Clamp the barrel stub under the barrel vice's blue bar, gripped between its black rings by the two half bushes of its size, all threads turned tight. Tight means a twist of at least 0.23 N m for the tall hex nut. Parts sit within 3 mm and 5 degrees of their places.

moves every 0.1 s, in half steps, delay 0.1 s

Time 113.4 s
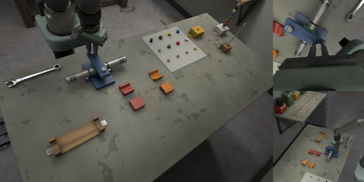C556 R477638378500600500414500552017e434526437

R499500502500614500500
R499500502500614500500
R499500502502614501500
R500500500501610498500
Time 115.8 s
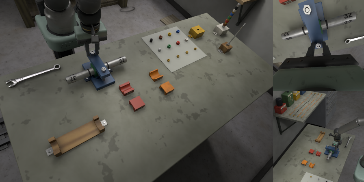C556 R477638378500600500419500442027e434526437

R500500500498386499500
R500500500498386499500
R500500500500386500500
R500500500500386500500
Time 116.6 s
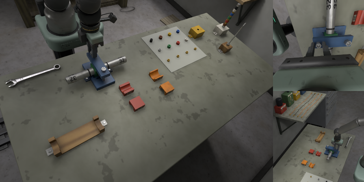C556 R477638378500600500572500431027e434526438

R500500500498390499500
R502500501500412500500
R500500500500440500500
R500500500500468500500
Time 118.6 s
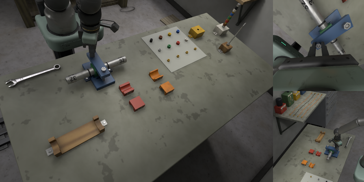C556 R477638378500600500479500402018e434526437

R499500502500606500500
R499500502500602500500
R499500502500584500500
R499500502500564500500
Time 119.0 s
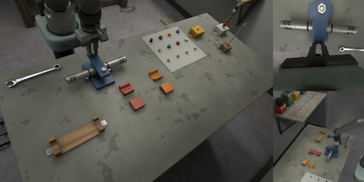C556 R477638378500600500416500446018e434526437

R499500502500556500500
R499500502500554500500
R499500502500554500500
R499500502500554500500
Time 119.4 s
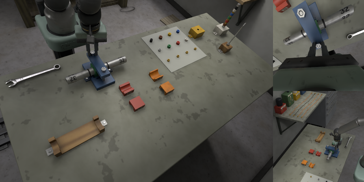C556 R477638378500600500402500482018e434526437

R499500502500554500500
R499500502500554500500
R499500502500554500500
R499500502500554500500
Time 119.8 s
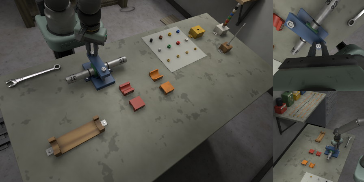C556 R477638378500600500404500528018e434526437

R499502502500554500500
R499502502500552500500
R499502502500540500500
R499502502500526500500
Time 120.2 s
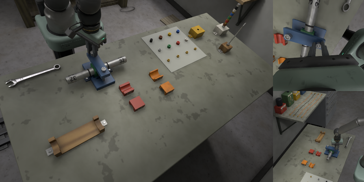C556 R477638378500600500422500563018e434526437

R500502500500520500500
R500500500500518500500
R500500500500516500500
R500502500500518500500
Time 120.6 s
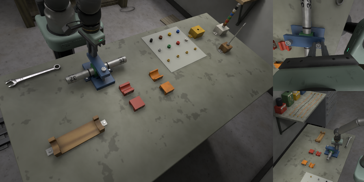C556 R477638378500600500432500573017e434526437

R500502500500532500500
R500502500500548500500
R500502500501554498500
R500502500501552498500
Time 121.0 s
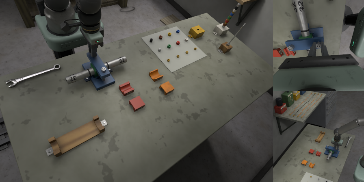C556 R477638378500600500452500588016e434526437

R499502502500540500500
R499502502500526500500
R499502502500522500500
R499502502500520500500
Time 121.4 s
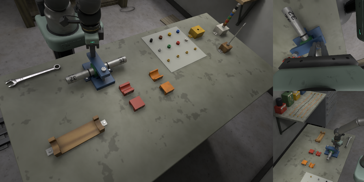C556 R477638378501600500481500598016e434526437

R499502502500520500500
R499502502500520500500
R499502502502520501500
R500500500500494500500
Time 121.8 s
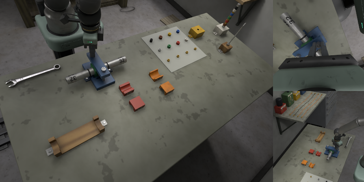C556 R477638378501600500495500600016e434526437

hold
hold
R500500500500498500500
hold
R500500500500504500500
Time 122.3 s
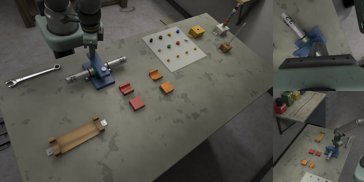C556 R477638378500600500492500600016e434526437

R500500500500518500500
R500500500500532500500
R500500500500538500500
R500500500500534500500
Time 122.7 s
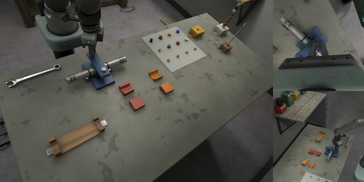C556 R477638378500600500510500599016e434526437

R500500500500520500500
hold
hold
R500500500500504500511
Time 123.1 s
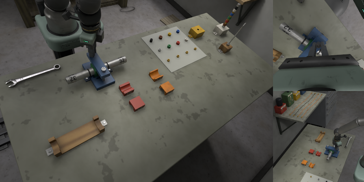C556 R477638378500600500518500598016e434526437

hold
hold
hold
R501494498500498500500
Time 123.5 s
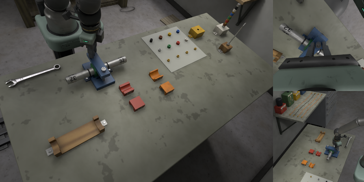C556 R477638378500600500519500598027e434526437

R505480493500496500500
R514472480500488500500
R531478454500470500500
R544488431500456500500
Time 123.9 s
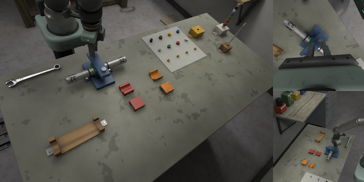C556 R481633373501600500507500600027e435527435

R548496426500454500500
R542498435500458500500
R531500454500470500500
R518500470498482499500
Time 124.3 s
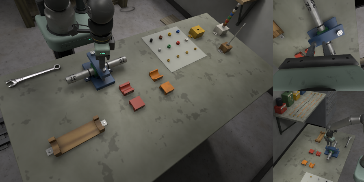C556 R490633359500600501477500597027e443530422

R507500488498492499500
hold
hold
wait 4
R500510500
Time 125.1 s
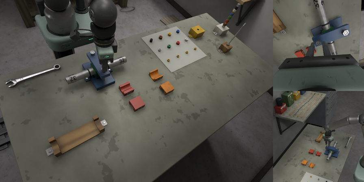C556 R490633357500600500473500596027e444530421

R500522500
R501526498501502503500
R500522500
hold
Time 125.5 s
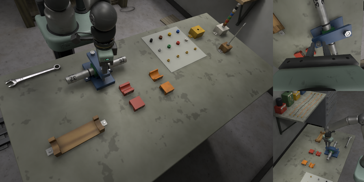C556 R491637357499600500474500597027e445532419

R500504500
R500500500500500500482
hold
hold
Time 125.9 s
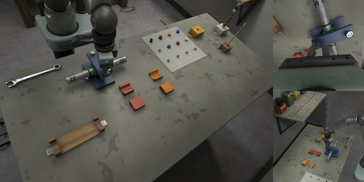C556 R491638357499600500474499597016e446532419

hold
hold
R500500500500510500500
R500500500500520500500
R500500500500526500500
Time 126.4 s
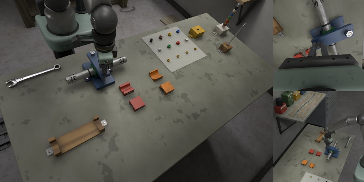C556 R491638357499600500480500598016e446532419

R500500500500528500500
R500500500500520500500
hold
hold
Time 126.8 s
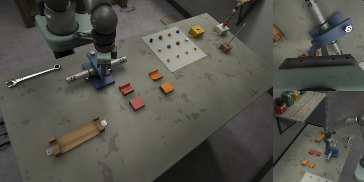C556 R491638357499600500491500600016e446532419

R500500500500504500514
hold
hold
hold
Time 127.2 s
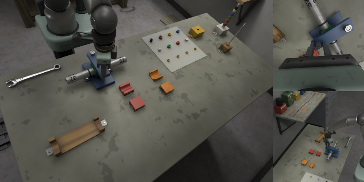C556 R491638357499600500493500600030e446532419

R500496500
R500482500
R500466500498500499500
R495448509495500496500
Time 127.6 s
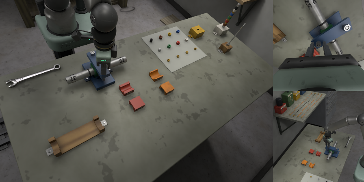C556 R491634357500600500493500600030e445531421

R489434517490500492520
R480430529483500489500
R472434539478500485500
R472440540477500482500
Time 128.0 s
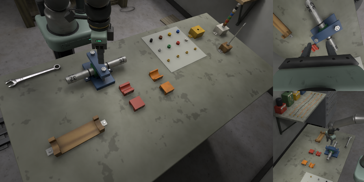C556 R486619363508599487493513599050e433526438

R476448536480500486500
R482464525485500490500
R489478517490500494500
R495488509
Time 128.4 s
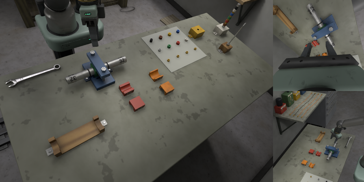C556 R482611369517595475495526596050e422526454

hold
hold
hold
hold
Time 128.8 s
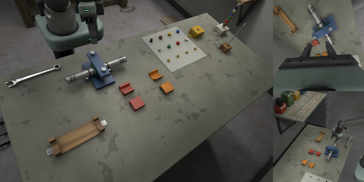C556 R482610369517595475495526596050e422526454

hold
hold
hold
hold
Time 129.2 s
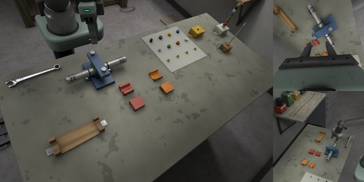C556 R482610369517595475495526596050e422526454

hold
hold
hold
hold
